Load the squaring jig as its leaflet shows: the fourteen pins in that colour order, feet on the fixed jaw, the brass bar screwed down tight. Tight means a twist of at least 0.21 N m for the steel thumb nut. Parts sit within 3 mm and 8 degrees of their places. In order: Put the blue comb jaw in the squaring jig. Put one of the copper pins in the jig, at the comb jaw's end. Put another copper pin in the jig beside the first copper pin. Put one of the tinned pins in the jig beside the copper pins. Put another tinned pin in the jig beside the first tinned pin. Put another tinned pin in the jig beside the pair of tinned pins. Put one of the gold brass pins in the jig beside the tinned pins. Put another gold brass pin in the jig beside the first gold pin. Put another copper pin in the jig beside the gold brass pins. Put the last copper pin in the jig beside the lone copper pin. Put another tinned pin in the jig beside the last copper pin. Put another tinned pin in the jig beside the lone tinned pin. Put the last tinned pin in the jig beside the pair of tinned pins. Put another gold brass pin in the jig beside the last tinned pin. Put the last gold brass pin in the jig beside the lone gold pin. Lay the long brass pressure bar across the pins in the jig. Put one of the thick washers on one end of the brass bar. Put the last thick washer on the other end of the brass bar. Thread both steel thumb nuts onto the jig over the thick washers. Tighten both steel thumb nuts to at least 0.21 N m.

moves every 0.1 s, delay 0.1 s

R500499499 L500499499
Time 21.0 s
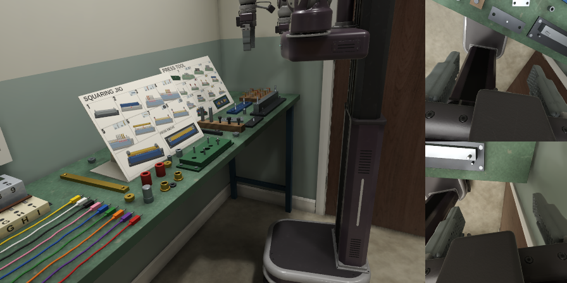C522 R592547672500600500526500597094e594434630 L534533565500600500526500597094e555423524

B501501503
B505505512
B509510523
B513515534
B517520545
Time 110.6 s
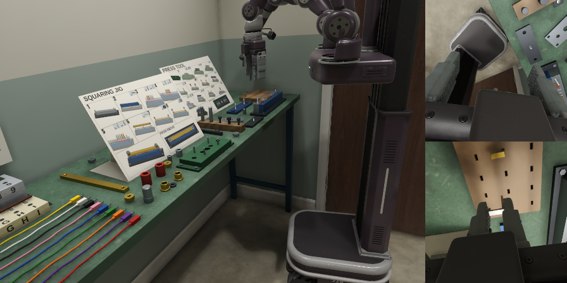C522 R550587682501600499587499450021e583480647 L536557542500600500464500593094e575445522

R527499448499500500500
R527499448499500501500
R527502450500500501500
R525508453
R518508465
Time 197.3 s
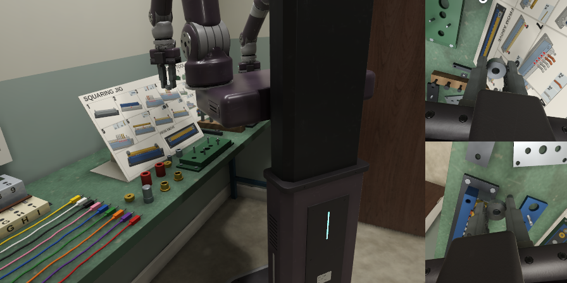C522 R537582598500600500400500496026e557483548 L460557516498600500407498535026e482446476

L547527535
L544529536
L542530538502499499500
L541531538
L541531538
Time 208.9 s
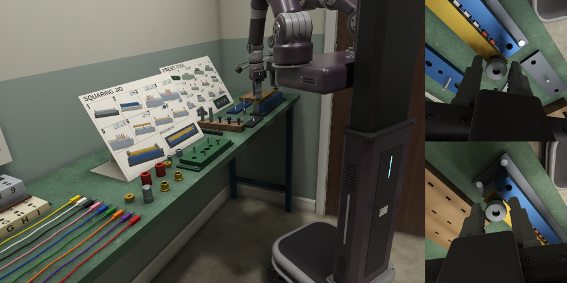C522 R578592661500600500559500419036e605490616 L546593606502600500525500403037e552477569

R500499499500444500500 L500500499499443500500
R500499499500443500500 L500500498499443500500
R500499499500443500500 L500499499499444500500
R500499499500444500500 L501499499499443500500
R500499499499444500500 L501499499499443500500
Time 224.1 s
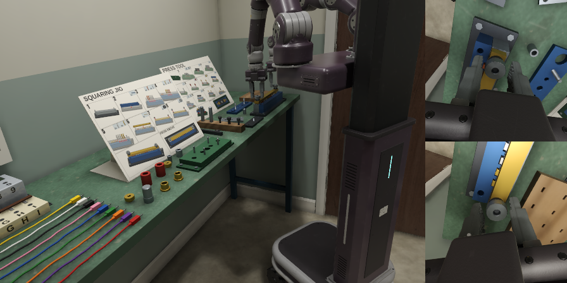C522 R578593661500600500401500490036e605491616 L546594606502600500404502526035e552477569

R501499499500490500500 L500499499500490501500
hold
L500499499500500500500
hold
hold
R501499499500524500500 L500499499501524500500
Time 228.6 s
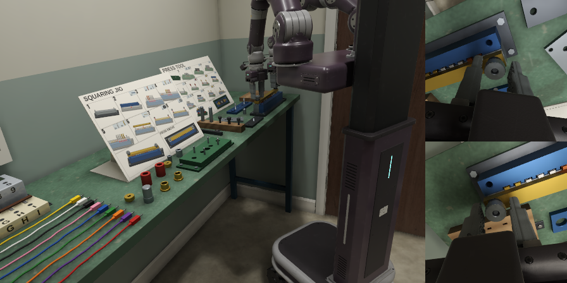C522 R578593661500600500435500424036e605491616 L546594606501600500412501453037e552477569

R500499499500465500500 L500499499500465500500
R500499499500450500500 L500499499500450500500
R500499499500446501500 L500499499499445500500
R500499499500445501500 L500499499499445500500
R501499499500445500500 L501499499499445500500
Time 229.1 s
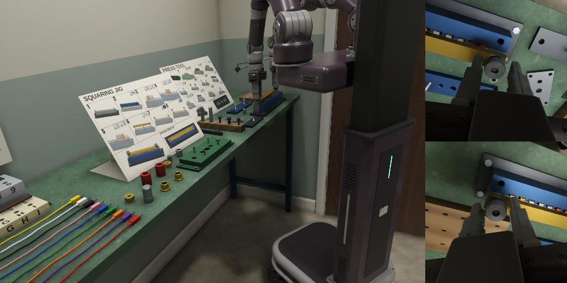C522 R578593661500600500507500400036e605491616 L546594606502600500471500404037e552477569

R500499499500445500500 L501499499499445500500
R500499499499445500500 L500500499499446501500
R500499499499446500500 L500500499499446501500
R500498499500446501500 L500499499499445500500
R500498499500445501500 L500499499500445500500
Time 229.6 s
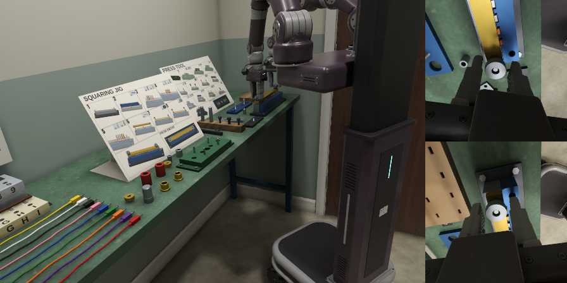C522 R578593661501600500591499458036e605491616 L546594606501600500569499428037e552477569

R501499498500445500500 L500499499500445500500
R501499499500445500500 L500499499499445500500
R500499499500445500500 L500499499499445500500
R500499499500446500500 L501499499499446500500
R500499499499446500500 L501499499499446500500
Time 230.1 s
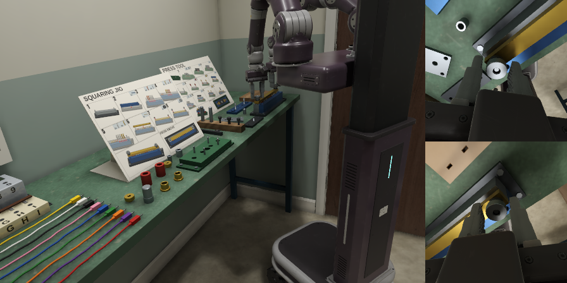C522 R578593661501600500581499559036e605491616 L546594606501600500597499525037e552477569

R500499499499445501500 L500499499499445500500
R500499499500445501500 L500499499499445500500
R501499499501445500500 L500499499499445500500
R501499498500446500500 L500499499500445500500
R500499498500446500500 L500499499500445501500
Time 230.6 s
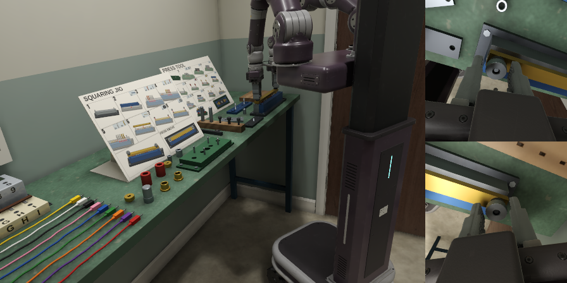C522 R578593661501600500488500599036e605491616 L546594606502600500525500597037e552477570

R500499499500445501500 L500499499499446501500
R500499499500445501500 L500499499499446500500
R500499499500445500500 L500499499500445500500
R500499499500458500474 L500500499500458500474
R500499499500481500500 L500499499500481500500
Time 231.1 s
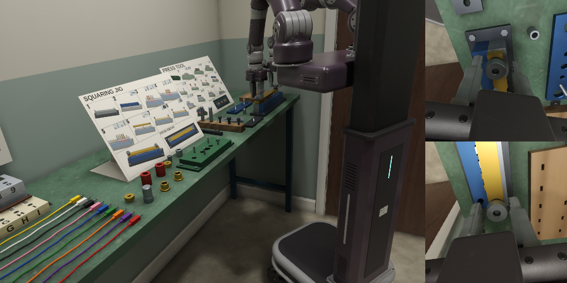C522 R578593661501600500409501541036e605491616 L546594606501600500430501571037e552477570

L500499499500495500500
hold
R501499499500500500500
hold
hold
R501499499500523500500 L500499499500524500500
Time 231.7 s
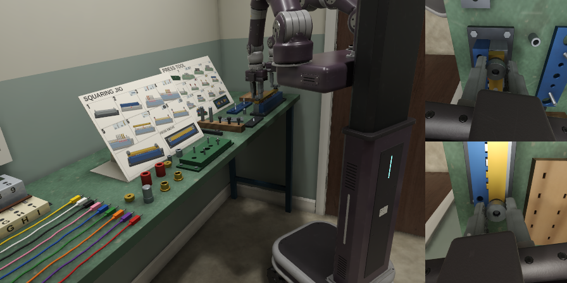C522 R578593661501600500405501532027e605491616 L546594606502600500423501564027e552477570

R501499499501547500500 L500499499501547500500
R501499499501554500500 L500499499501553500500
R501499499500554499500 L501499499501554500500
R501499499500554499500 L501499498501554500500
R501499499500554499500 L501499498501554500500
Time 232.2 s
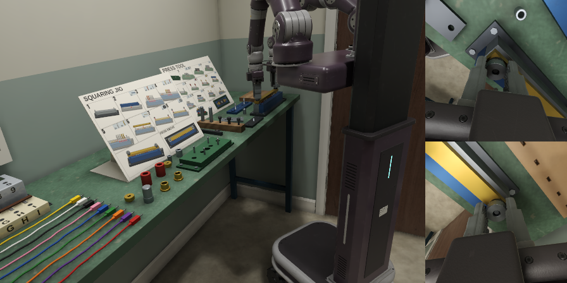C522 R578593661500600500464500593027e605491616 L546594606501600500500500600027e552477570

R501499499500554500500 L501499498501554500500
R501499498500554500500 L501499498501554499500
R501499498500554499500 L501499498501554499500
R501499498500554499500 L500499497501554500500
R501499498500554499500 L500499497501554500500
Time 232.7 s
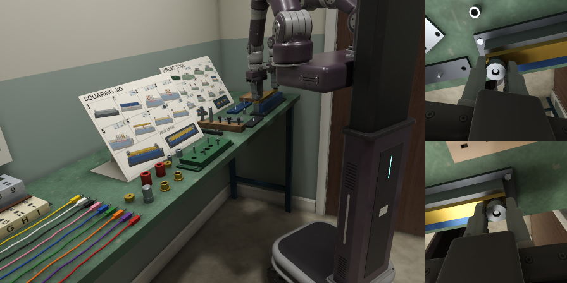C522 R578593661500600500562500578027e605491616 L546594606501600500586499550027e552477569

R501499498500554499500 L500499497501554500500
R501499498500554499500 L500499497500554500500
R501499498500554499500 L500499497500554500500
R501499498501553499500 L500499497500554500500
R501499498501552499500 L499499497501553500500
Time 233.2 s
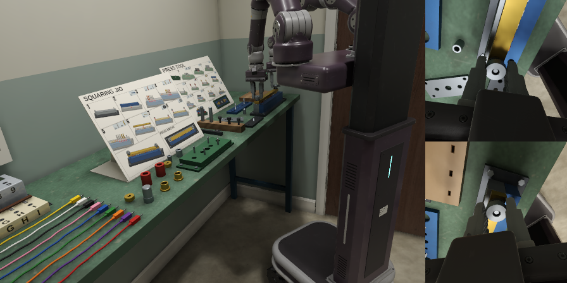C522 R578593661500600500599500486027e606491616 L546594606501600500587499451027e552477569

R500499498500547500500 L499499497501547500500
R500499498500538500500 L500499498500538500500
R501499499500525500500 L501499499500525500500
R501499499500514500500 L501499499500514500500
hold
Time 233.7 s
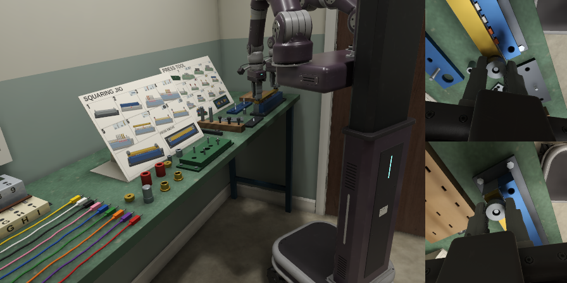C522 R577593661500600500567500426026e605491616 L545594606501600500535500406026e552477569

R501499499500502500500 L501499498500502500500
hold
hold
R501499499500508500500 L501499499500508500500
R501499499500517499500 L501499499500515500500
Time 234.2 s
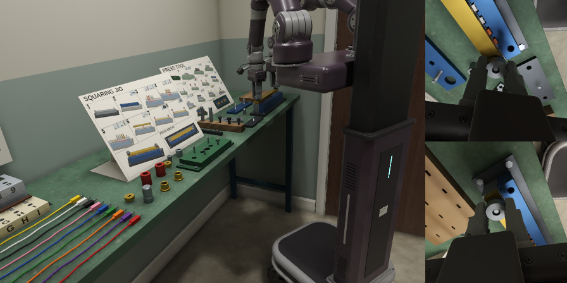C522 R577593661500600500563500422025e605491616 L545594606501600500530500405026e552477569

R501499499500519499500 L501499499500517500500
R501499499500518500500 L501499498500517500500
R502499499500516500500 L501499498500515500500
R502499499500512500500 L501499498500511500500
hold
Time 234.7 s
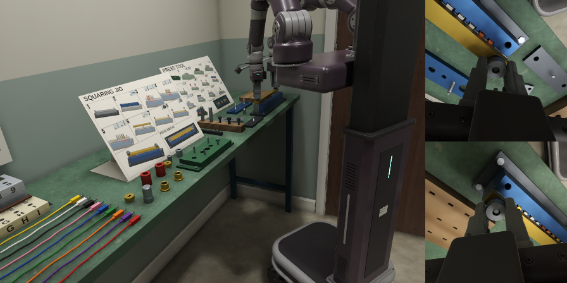C522 R577593661500600500536500407026e605491616 L545594606501600500502500400026e552478569

hold
R501499499500501500517 L501499498500501500517
hold
hold
hold
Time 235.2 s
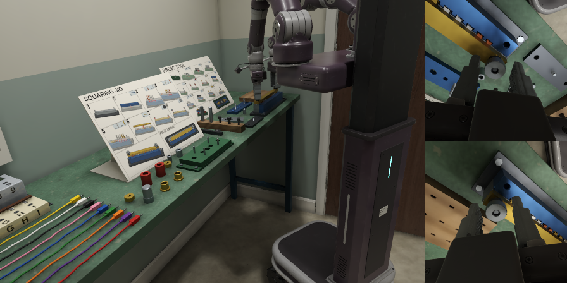C522 R578593661500600500533500406042e606491616 L546594606501600500499500400043e552478569

R500496499 L500497500
R500482498 L500482499
R501467497 L501467496
R506462490 L502463488
R511465482 L503466480
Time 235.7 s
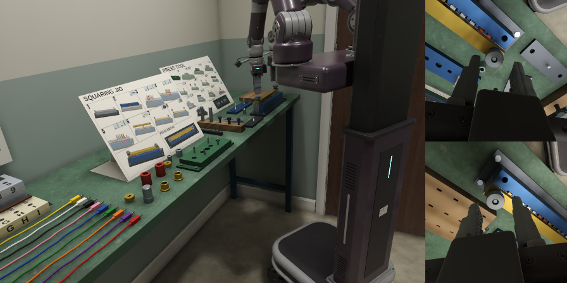C522 R578584660500600500533500405042e607485614 L546585605501600500499500400043e553472566

R514470476 L504470473
R514476475 L504476471
R509486483 L503486481
L501495493
R500499500
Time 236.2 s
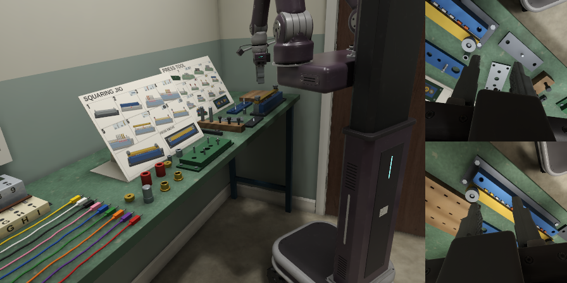C522 R584572650500600500533500406042e612470606 L548573593501600501499501400043e555459554

hold
hold
hold
R501498497 L501499497
R501498497 L501499498
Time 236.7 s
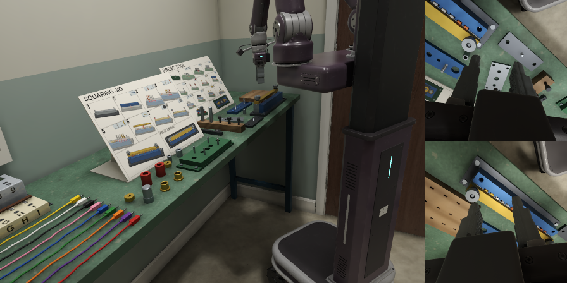C522 R584572650500600500533500406042e612470606 L548573593501600500499500400043e555459554

hold
hold
hold
hold
hold
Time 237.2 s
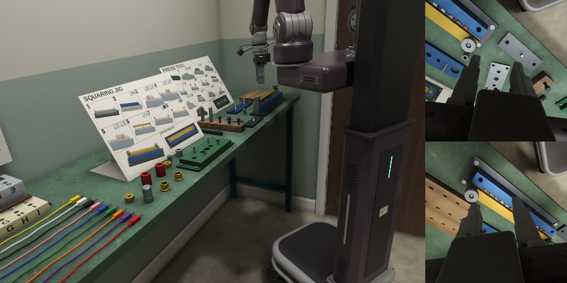C522 R585572650500600500533500406042e612469606 L548573593501600500499500400043e555459554

hold
hold
hold
hold
hold
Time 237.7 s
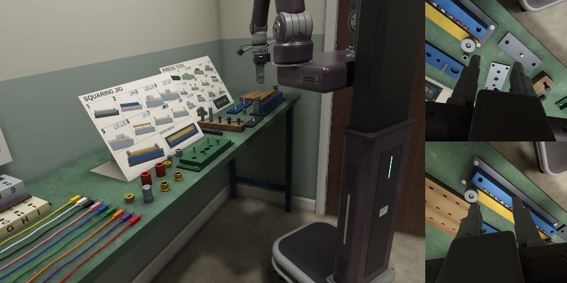C522 R585572650500600500533500406042e612469606 L548573593501600500499500400043e555459554

done
